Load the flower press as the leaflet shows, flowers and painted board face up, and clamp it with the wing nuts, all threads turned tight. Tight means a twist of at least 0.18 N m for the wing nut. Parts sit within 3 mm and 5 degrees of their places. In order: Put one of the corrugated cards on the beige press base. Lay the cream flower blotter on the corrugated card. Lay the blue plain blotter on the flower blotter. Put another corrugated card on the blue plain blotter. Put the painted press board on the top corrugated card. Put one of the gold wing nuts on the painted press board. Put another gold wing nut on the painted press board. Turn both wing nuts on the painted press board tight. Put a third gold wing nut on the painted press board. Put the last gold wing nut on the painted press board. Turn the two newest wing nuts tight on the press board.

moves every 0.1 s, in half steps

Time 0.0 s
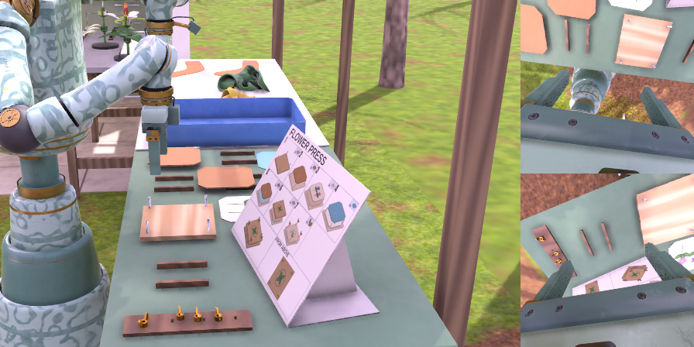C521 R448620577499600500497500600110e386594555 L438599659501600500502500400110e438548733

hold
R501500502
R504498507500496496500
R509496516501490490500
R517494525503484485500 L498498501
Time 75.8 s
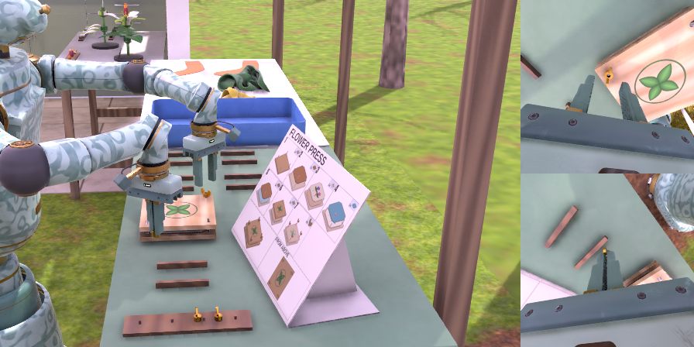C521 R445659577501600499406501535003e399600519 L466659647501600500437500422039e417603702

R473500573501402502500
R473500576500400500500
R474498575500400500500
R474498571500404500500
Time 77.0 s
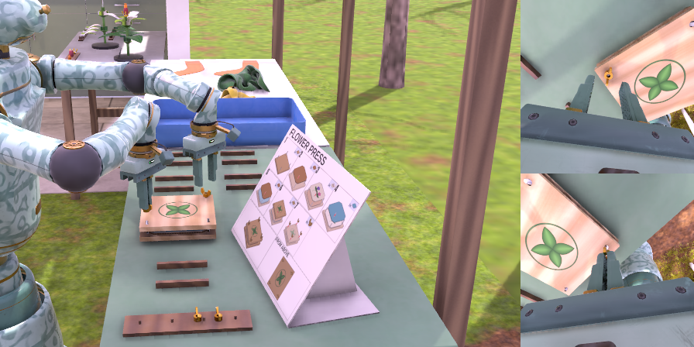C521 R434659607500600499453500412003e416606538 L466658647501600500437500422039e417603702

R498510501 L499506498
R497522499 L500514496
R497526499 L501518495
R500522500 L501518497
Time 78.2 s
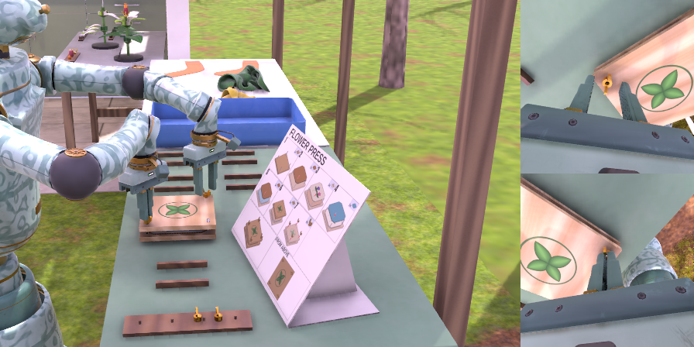C521 R434666608500600500432500426003e416610538 L466664646501600500437500422039e417607701

R499504498500618500500
R499504498501622502500
R496504498501622502500
R496504498501622502500
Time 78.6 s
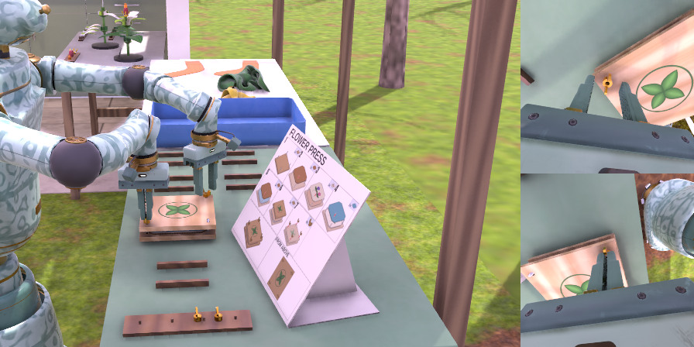C521 R434666608500600500400500507003e416604538 L466664646501600500437500422039e417607701

R496504498501620502500
R496504498501620502500
R495504499501622502500
R495504499501622502500
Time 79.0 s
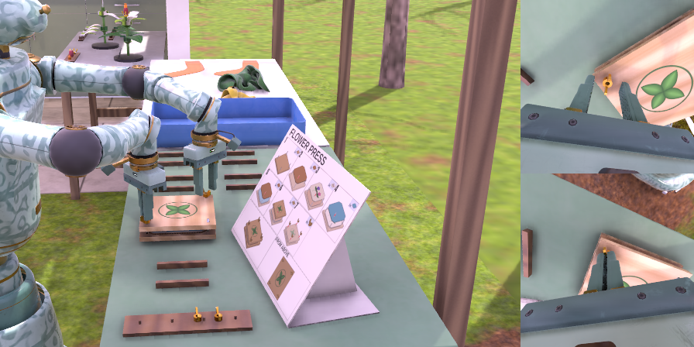C521 R434666608500600500442500582003e417599538 L466664646501600500437500422039e417607701

R495504499501622502500
R493504500503624501500
R493502500503620501500
R493502500502612503500
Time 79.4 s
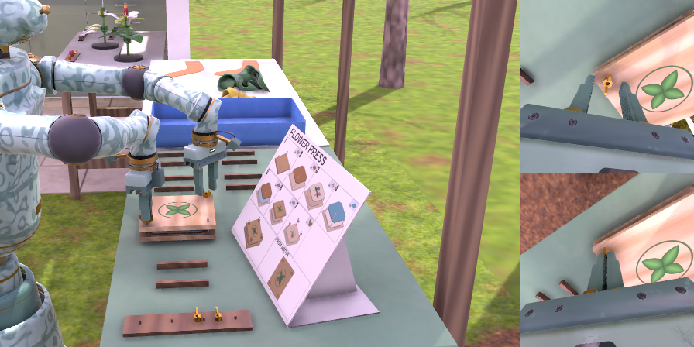C521 R434666607501600501528499596003e416593539 L466664646501600500437500422039e417607701

R494502501501570502500 L498498501
R494502501501526502500
hold
hold
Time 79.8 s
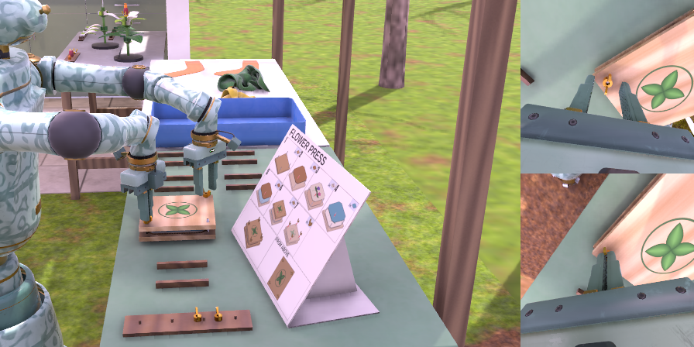C521 R434666607501600500547499588003e416591540 L466664646501600500437500422039e417607701

R496502500501450502537
R496500500499400503500
R496500500498382501500
R498498501500380500500
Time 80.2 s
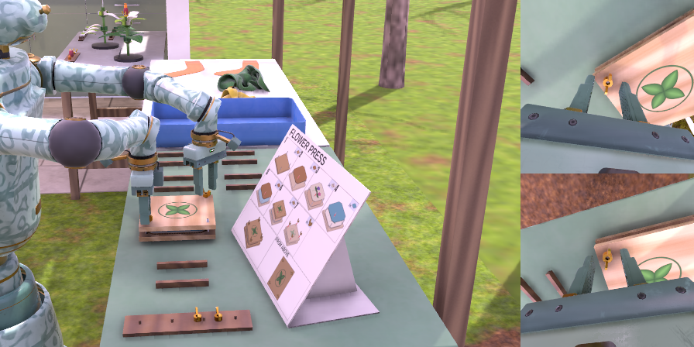C521 R434666607500600500480500598040e416595539 L466664646501600500437500422039e417607701

R498498501500380500500
R500498500499382498500
R500500500499382498500
R500500500500380500500
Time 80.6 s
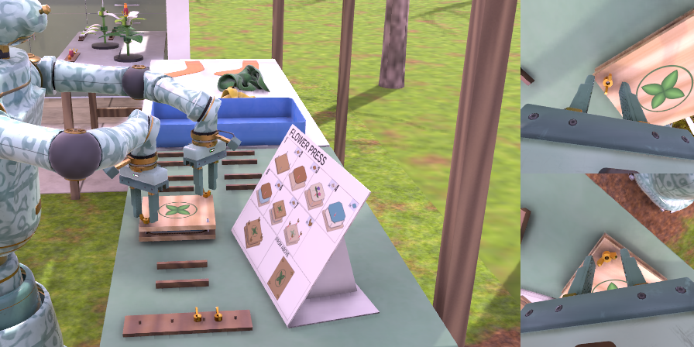C521 R434666608499600500411499545040e416600538 L466664646501600500437500422039e417607701

R500500500500380500500
R497500499499382498500
R497498499499380498500
R500498500499380498500
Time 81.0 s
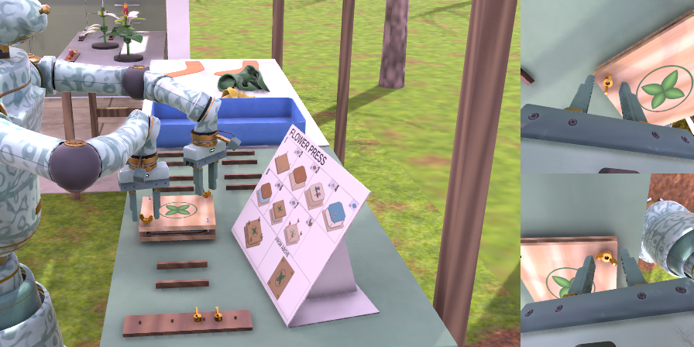C521 R434666607500600500409500458040e416606537 L466664646501600500437500422039e417607701

R500500500499382498500
R498500501499398498460 L498500501500508500461
R498500501500478500500 L498500501500550500500
R498500501500568500500 L499500498500594500500
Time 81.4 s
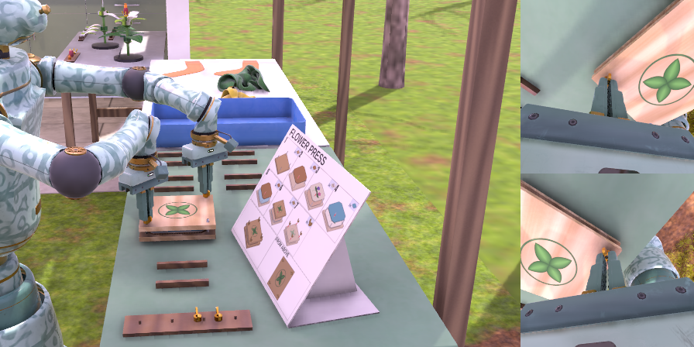C521 R434666608500600500432500427003e416609538 L466664646500600499420500440003e417608701

R499500498500612500500 L500500500502614499500
R499500498500620500500 L500500500502620499500
R497500499501622502500 L498500501500622500500
R497500499501620502500e501482502 L498500501500620500500
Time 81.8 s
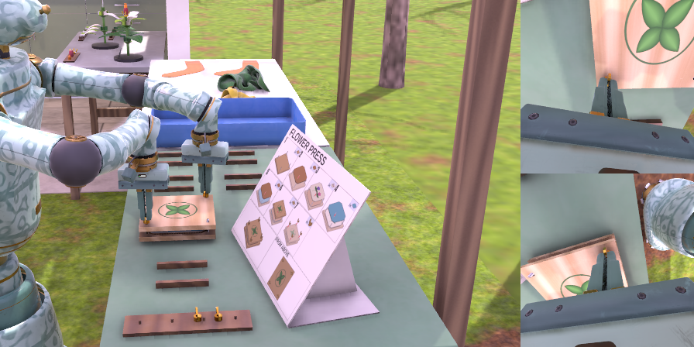C521 R434666608500600500400500508003e416604538 L466664646500600499403500526003e416612700

R497500499501618502500 L498500501502618499500
R497500499501620502500 L497500499500618500500
R497500499501620502500 L497500499500618500500
R497500499501618502500 L497500499502620499500
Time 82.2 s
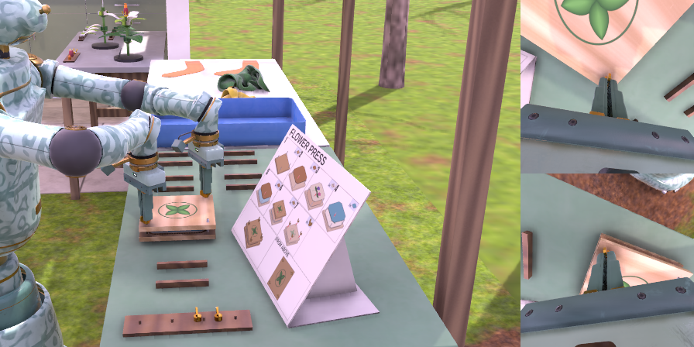C521 R434666608500600500444499583003e416599538 L466664646500600500459500591003e416616699

R496500500501618502500 L497500499500620500500
R496500500500620500500 L497500499500620500500
R496500500500620500500 L498500501500618500500
R496500500503604501537 L498500501501604502537
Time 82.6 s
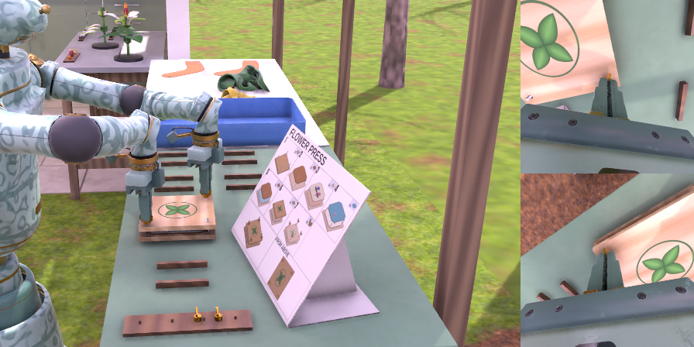C521 R434666607500600500528500596003e417593539 L466664646500600500545500589004e415620697

R497500502503518501500 L498500501500520500500
R497500502500430500500 L497498499500430500500
R498498501499388498500 L498498501500388500500
R499498498499380498500 L500498500500380500500
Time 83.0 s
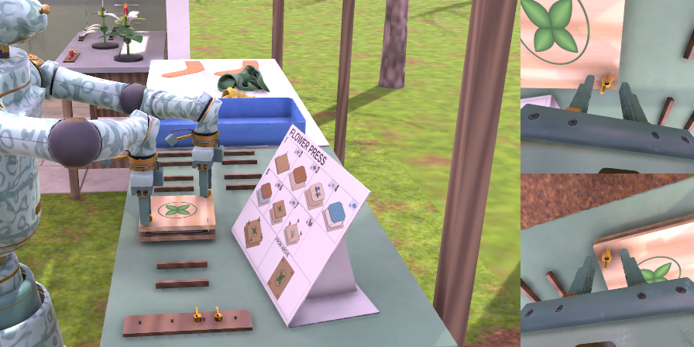C521 R434666608500600501480499598040e416595539 L466664646499600500498500600040e415619698

R499500498497378499500 L499498498500378500500
R500500500497380499500 L500498500500380500500
R500500500500382500500 L498498501499380498500
R500500500500382500500 L498500501499382498500e504480511
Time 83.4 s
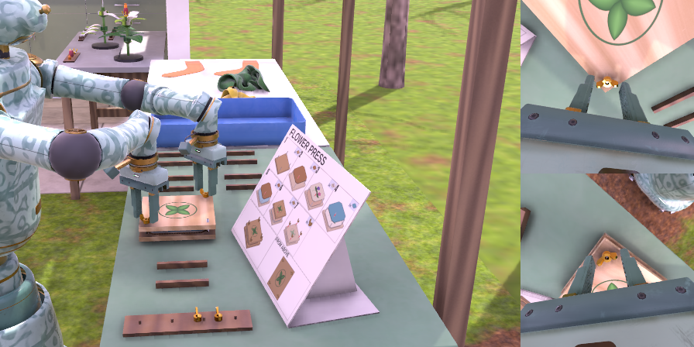C521 R434666607499600500411499545040e416600538 L466664646500600499420501560040e416616699

R498498501499380498500 L500498500500382500500
R498498501499382498500 L500498500500382500500
R499500498499380498500 L498498501500380500500
R499500498499382498500 L498498501498380501500
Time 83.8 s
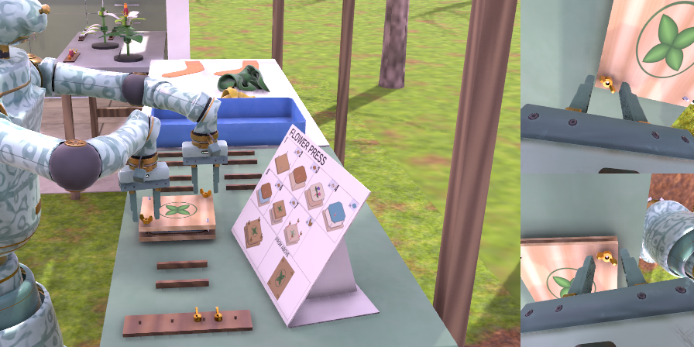C521 R434666607500600500409500459040e416606538 L466664646501600500403501476040e416612700

R498500501497380499500 L500498500498378501500
R498500501497396499460 L500498500500396500460
R500500500500480500500 L498498501500480500500
R499498498502568499500 L497500499500570500500
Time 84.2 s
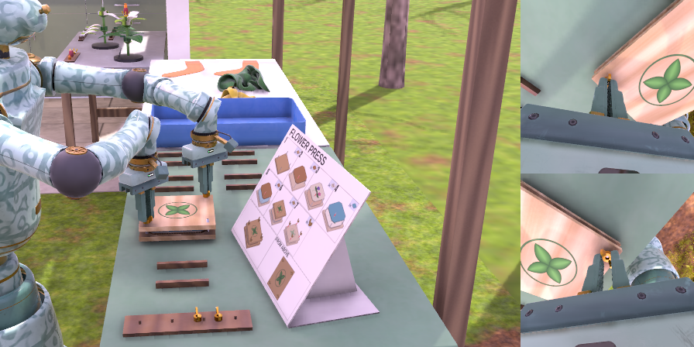C521 R434666608500600500432500427004e416609538 L466664646501600500420500440003e416609701

R497498499500612500500e502482499 L498500501500612500500
R497500499501620502500 L498500501500620500500
R497500499501620502500 L498500501500620500500e498514497
R498500501501622502500 L500500500500622500500
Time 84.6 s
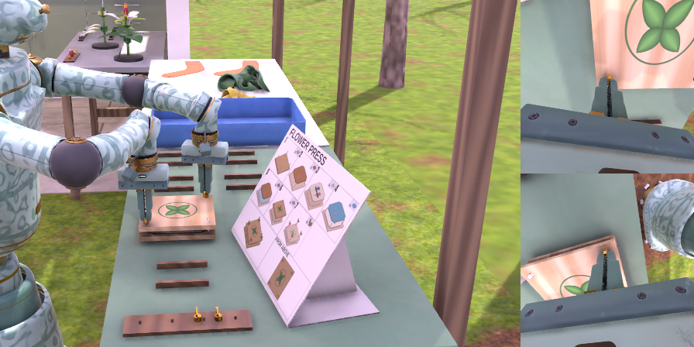C521 R434666607500600500400500507003e416604538 L466664646500600499403500525003e416613700

R498500501501620502500 L500500500500620500500
R498500501500620500500 L498500501500620500500
R498500501502622499500 L498500501500622500500
R500500500502620499500 L498500501500620500500
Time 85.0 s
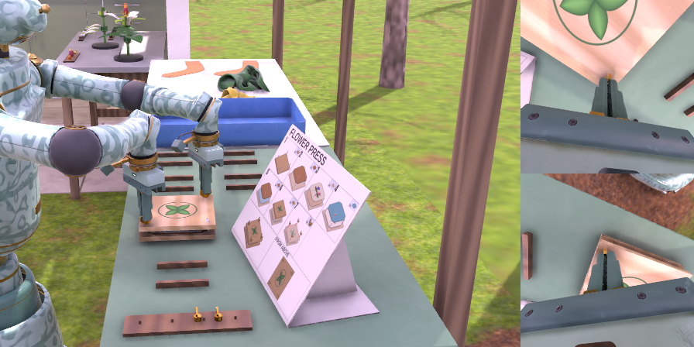C521 R434666608500600500444500583003e416599538 L466664646499600500460500592003e415617699

R500500500503618501500 L500500500500620500500
R500500500500618500500 L500500500500618500500
R500500500500620500500 L498500501500620500500
R500500500500604500537 L498500501500604500537
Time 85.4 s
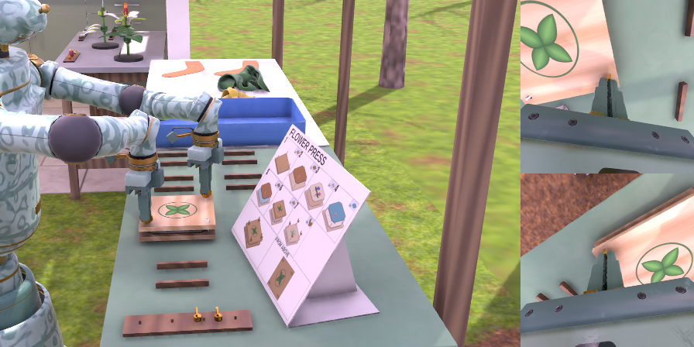C521 R434666608500600500528500596003e417593539 L466664646499600500545500589003e415620697

R500500500500520500500 L498500501500520500500
R499500498500430500500 L500500500500430500500
R499498498500390500500 L500500500500388500500
R500498500500382500500 L500500500500380500500
